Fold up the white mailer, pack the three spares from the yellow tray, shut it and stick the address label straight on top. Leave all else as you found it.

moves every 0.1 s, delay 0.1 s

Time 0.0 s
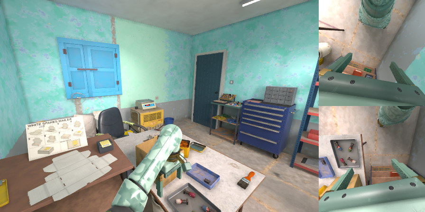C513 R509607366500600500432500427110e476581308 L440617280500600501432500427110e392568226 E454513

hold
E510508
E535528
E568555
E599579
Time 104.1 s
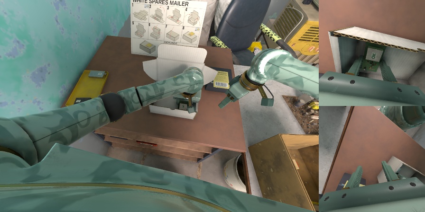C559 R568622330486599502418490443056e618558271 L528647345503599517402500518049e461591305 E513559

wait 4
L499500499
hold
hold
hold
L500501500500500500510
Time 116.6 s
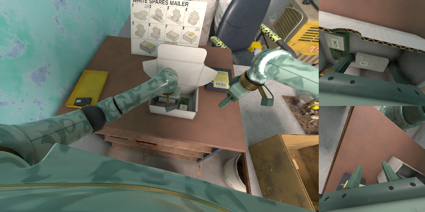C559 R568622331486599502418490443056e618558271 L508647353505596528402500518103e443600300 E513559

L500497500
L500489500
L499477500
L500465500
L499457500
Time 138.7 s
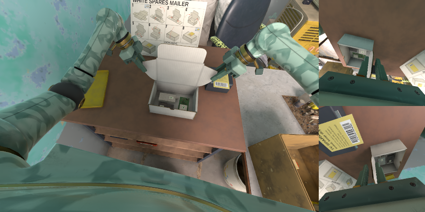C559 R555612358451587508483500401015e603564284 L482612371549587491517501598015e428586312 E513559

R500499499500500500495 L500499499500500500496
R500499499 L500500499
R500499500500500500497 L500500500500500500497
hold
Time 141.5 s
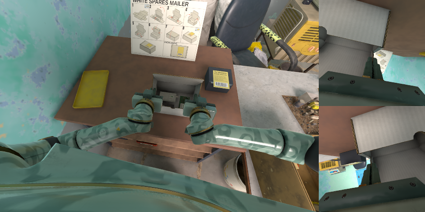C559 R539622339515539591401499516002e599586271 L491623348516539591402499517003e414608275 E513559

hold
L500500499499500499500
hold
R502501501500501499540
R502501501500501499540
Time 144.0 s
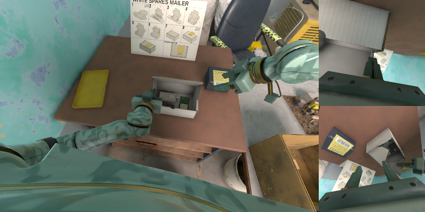C559 R554596341460583539444511418058e622527269 L491623348516539591401499517003e414608275 E513559

R475480520490472496500e472508537
R457480519491474497500e459502546
R441488513494482499500e456498541
R441495507497491500500e460498532
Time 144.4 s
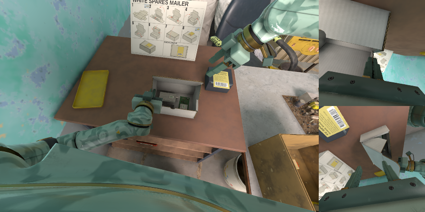C559 R537589349455588512477502403058e607529286 L491623348516539591401499517003e414608275 E513559

R451497504499495500500e466499524
R466502499499497499500e477498514
R481509489499499497500
R492516481499500493500
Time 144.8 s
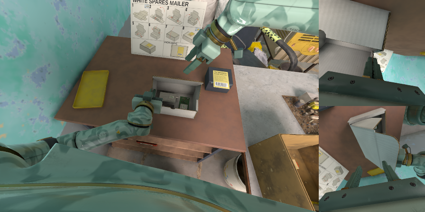C559 R521591347456590508483500402058e596528293 L491623348516539591401499517003e414608275 E513559

R496518482498500489500
R497519486497500485500
R498523488498500483500
R499525491500501482500
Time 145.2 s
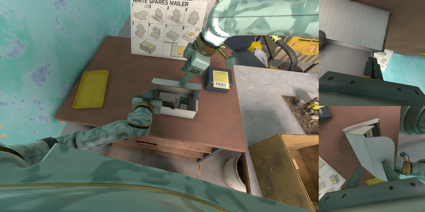C559 R520598341475597505483501402058e588523296 L491623348516538591402500517003e414608275 E513559

R500525496504502484500
R501523502508501487500e476495507
R503522510508501493500e484501505
R504518515508501497500e491506504
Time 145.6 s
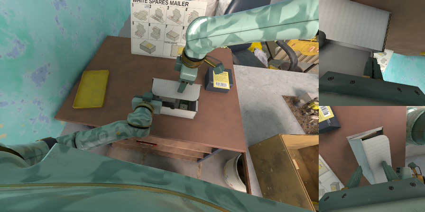C559 R520607343493599514482513403058e578522299 L491623348516538591402500517003e414608275 E513559

R505512519511501498500
R505507519512501498500
R504504512508501498500
R502502502502500499500
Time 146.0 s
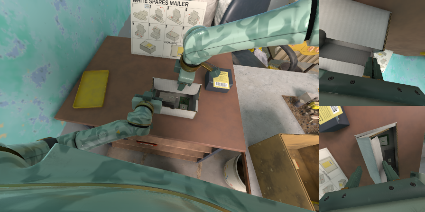C559 R521610349496596527481526405058e577522300 L491623348516539591401500517003e414608275 E513559

R498499490495499501500
R496496482491499502500
R496491481491500502500
R497489485493500501500
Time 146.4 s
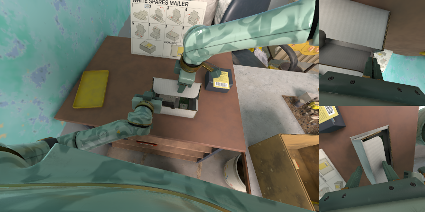C559 R520608342494598517482515403058e578521299 L491623348515539591401499517003e414608275 E513559

R499493493
R500498498
hold
hold
L500500499500500499516
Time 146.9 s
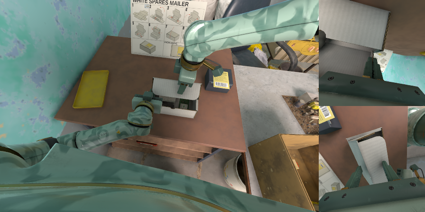C559 R520607341494599514482513402058e578520298 L491623348515539591401499517003e414608275 E513559

hold
hold
hold
L499499497
L498498491500501501500
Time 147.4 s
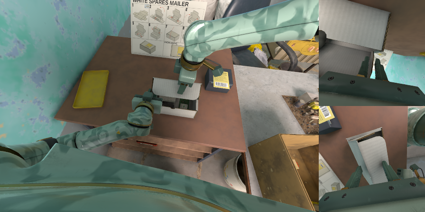C559 R520607341494599514482512402058e578520298 L491623348516539591401500517019e414608274 E513559

L496496482500502501500
L492494470500503502500
L487494469496507506500e477493491
L479498484488517516500e464477515
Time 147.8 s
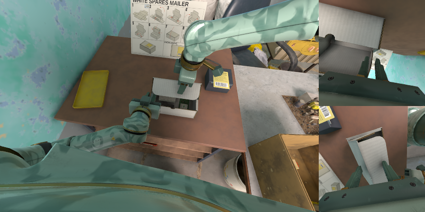C559 R520607341494599514482512402058e578520298 L488621338518541590402497521019e407607270 E513559

L475500497482523522500e459464532
L477500502483522520500
L483500502488516515500
L492499500494508508500
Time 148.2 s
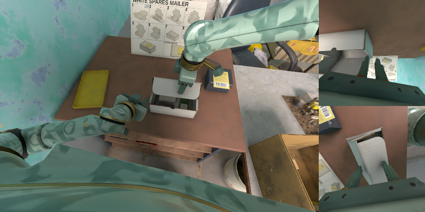C559 R520607341494599514482512402058e579520298 L479621336528565571416480551019e393593281 E513559

hold
hold
hold
hold
hold
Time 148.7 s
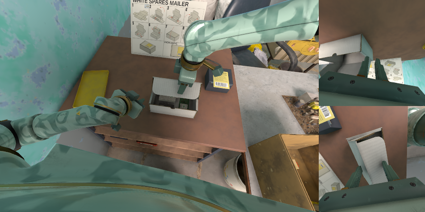C559 R520607341494599514482512402058e578520298 L478621336528569567419478555019e393592282 E513559

hold
L499500501
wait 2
L500499499
L501500500499501500540
L504502505495512504540
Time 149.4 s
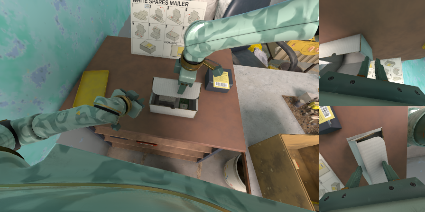C559 R520607341494599514482513402058e578520298 L478621336528569567420479556024e392592282 E513559

L508505513491526509540
L511508519486540513530
L512508523482548515500
L511506525481551516500
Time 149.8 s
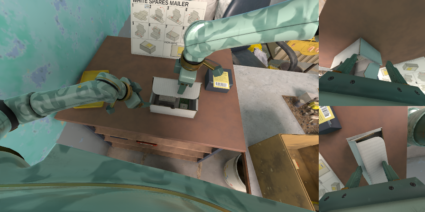C559 R520607341494599514482513402058e579520298 L482625344540586532464483592085e393579298 E513559

L511505524482550515500e547485547
L513504516487536509500e544494533
L513506505494516503500
L508512500
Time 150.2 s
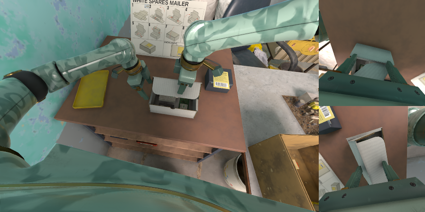C559 R520607341494599514482512402058e578520298 L487628351534594494517500599085e409575313 E513559

L503515499
L500511500
hold
hold
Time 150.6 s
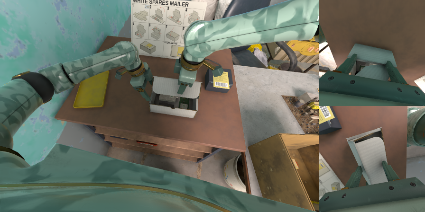C559 R520607341494599514482513403058e579521299 L488630352535594495517499599084e410577313 E513559

hold
R500500501
R500503502
R501509506502499500500
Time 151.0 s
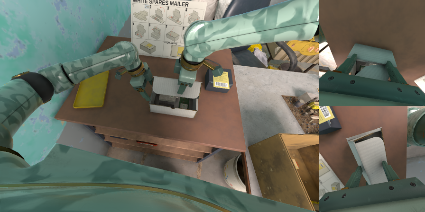C559 R520607341494599514482513403058e578521299 L488630352535594495517499599084e410577313 E513559

R502515508504499500500
R502518506505500499500
R501520503506500499500
R500521498507501498500
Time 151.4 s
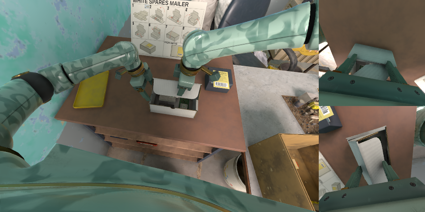C559 R520614343495598521483520403058e578525300 L488630352535594495517499599084e410577313 E513559

R500522494509501498500
R500521494511501498497e497508502
R500518495507501499496e500513502
R499513495494500501500e503513501
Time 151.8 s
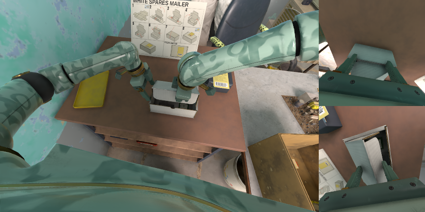C559 R520622340497594534482533407055e576527301 L488630352535594495517499599084e410577313 E513559

R499509496484499503503e503512501
R499509496479498504500
R498509493478498504500 L499508500499500502500
R497510486479498505500
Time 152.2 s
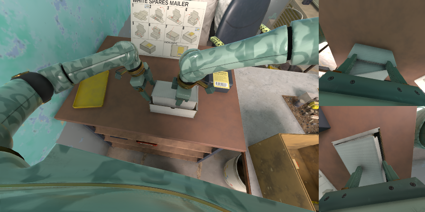C559 R520624337494599509483508402059e577533301 L488630352535594495517499599084e410577313 E513559

R497512484482499505500
R497513488488499503500
R498511494493499502500
R499506497496500501500
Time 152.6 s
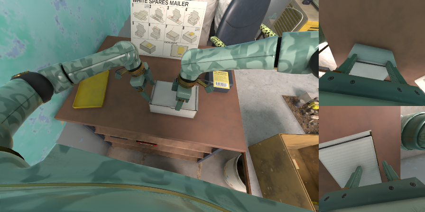C559 R519629333490599491485490402058e577540301 L488630352535594495517499599084e410577313 E513559

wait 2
R499503499
R499504500
hold
R500504499
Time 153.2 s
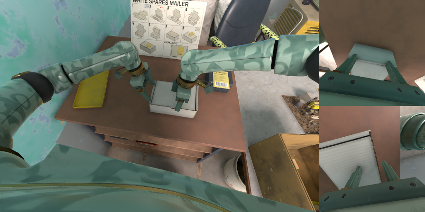C559 R519629333490599491485490402058e576540302 L488630352535594495517499599084e410577313 E513559

hold
hold
R500498499 L499505500
R500492499 L499502500
R502481500500500500500 L499496500
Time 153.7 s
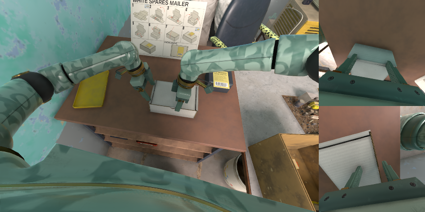C559 R519628332490599491485489402058e577539301 L488629352534594495517499599084e410576313 E513559

R508473503505499500500 L500488500
R530479509518496499500e531471488 L499481501
R551490513531494498500e547473479 L497479502
R558495513535493498500e558490471 L496481505500500499500
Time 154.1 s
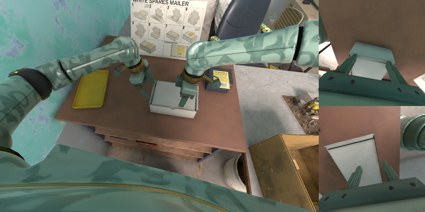C559 R528620335491599509489508401058e590529296 L488624352534594494517500599085e409573314 E513559

R554497512534492499500e564519463 L494486508
R553499514535492498500e566544452 L491488510499500499500
R555497515536493498500e561557439 L491490511499500499500
R558495514537494498500e551560428 L491492511
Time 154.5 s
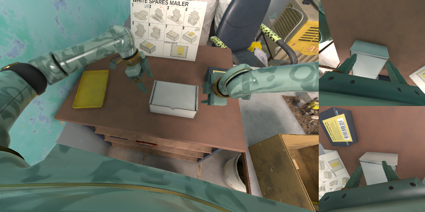C559 R551619341487582556499557418058e618544276 L484618356535593494517500599085e407570315 E513559

R552498512534495497500e534554432 L492494510500499499500
R540503510529496498500e516547446 L494495507
R531505510525496499500e505543456 L495497505
R529506509524497499500e498543460 L496498504
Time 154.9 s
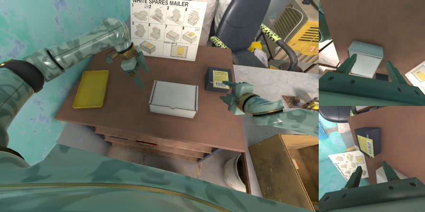C559 R570618347482548586504588452058e627564252 L481615360536593494516500599085e407569315 E513559

R521513508522498499500e489545470 L497498503
R509522508519499501500e478549481 L498498502500500499500
R501523507513500502500e476544488 L498499502
R500515503506501501500
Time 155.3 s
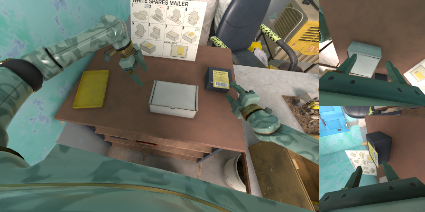C559 R576624351478520595504598480058e620583242 L480614361537593494516500599085e406568315 E513559

hold
hold
hold
hold
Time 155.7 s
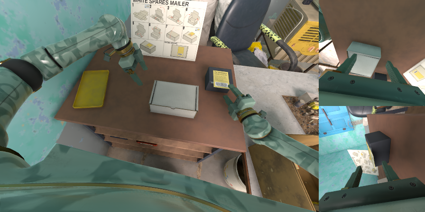C559 R576626351479517596504599483058e620584241 L480614361537593494516500599085e407568315 E513559

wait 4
R498506507500501500495 L501499499500500500495
R496509514
R496511518500501500495
R497508519 L502501502500500501495
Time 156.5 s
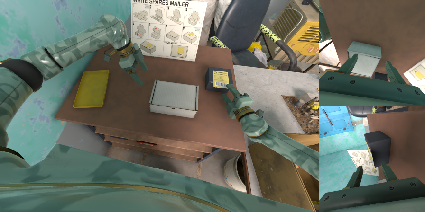C559 R575628355480517596504599484048e616587246 L480614361537593494516500599080e407568316 E513559

R497504516500500501495
R497501512 L500499499500500500495
R499500506500500500495
L500500500500500500495
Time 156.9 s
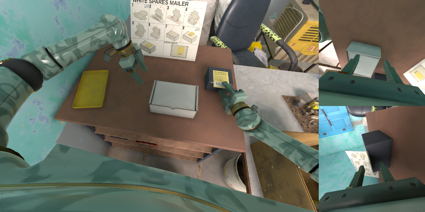C559 R573630361479517596503599484038e613589249 L480614361537593494516500599070e407568315 E513559

R500500500500501500496
L500499499500500500495
hold
L499500500500500500495
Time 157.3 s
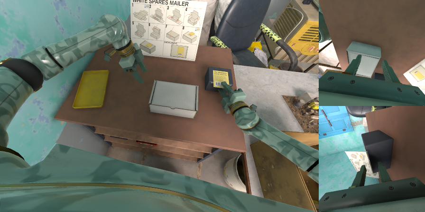C559 R573630362480517597503599484034e613589249 L480614361537593494516500599060e407568315 E513559

L500500500
R500500499500500500495 L500500499500500500495
hold
R500499500500500500495 L500499500500500500495
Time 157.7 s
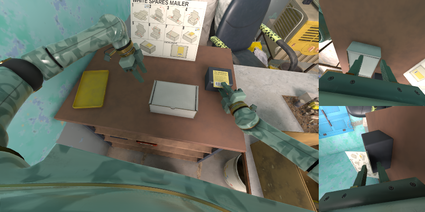C559 R573630362480517597503599484029e613589249 L480614361536593494516500599050e407568315 E513559

R500499500 L500499500
R500500500500499500495 L500500500500500500495
hold
R500499500500500500495 L500500499500500500495
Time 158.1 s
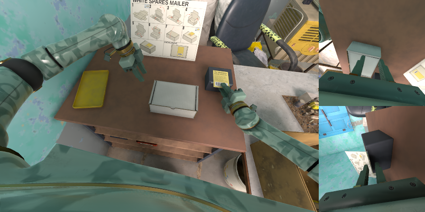C559 R573630362479517596503599484019e613589249 L480614361536593494516500599040e407568315 E513559

hold
R500499499500500500496 L500499499500500500495
hold
R500500499500500500497 L500499500500500500495
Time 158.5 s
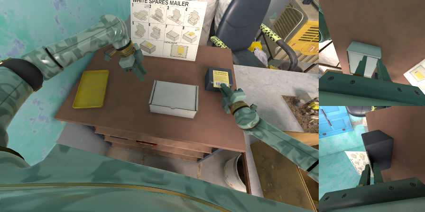C559 R574630362480517596503599483010e613589249 L480614361536593494516500599030e407568315 E513559

hold
R500501500500500500497 L500500500500500500495
hold
R500503500497500499500 L500501501500500500495
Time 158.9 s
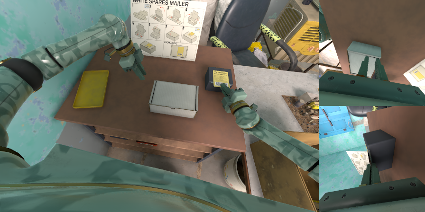C559 R574628362480515597502599485001e613589250 L480614361536593494516500599020e407568316 E513559

R500495500493500498500
R499479498 L500499500500500500496
R497456494500499498500
R486453488503499499500 L500499499501500500497
